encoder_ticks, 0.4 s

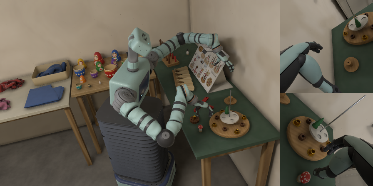R joints 69 39 -48 123 79 -127 111, 500 -64 914, 8 -4 -100, 99 15 7, 48, tips 12 9 104, 18 69 106, 3 70 105. L joints 80 82 -50 100 116 -77 29, 570 278 1023, 0 0 -100, -85 52 0, 81, tips 13 26 94, 18 -104 94, 3 -104 96. Torso joints 179. Base. Camera 674 -1178 1897, -37 74 -57, 93 34 -16
2832,2497,1507,3443,2951,606,3307,48,12,9,104,18,69,106,3,70,105,2963,2985,1480,3186,3363,1174,2378,81,13,26,94,18,-104,94,3,-104,96,179,0,0,2048

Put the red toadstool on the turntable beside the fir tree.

2774,2524,1468,3486,2906,583,3388,48,12,9,104,18,69,106,3,70,105,2964,2984,1479,3186,3363,1173,2378,81,13,26,94,18,-104,94,4,-104,95,179,0,0,2048
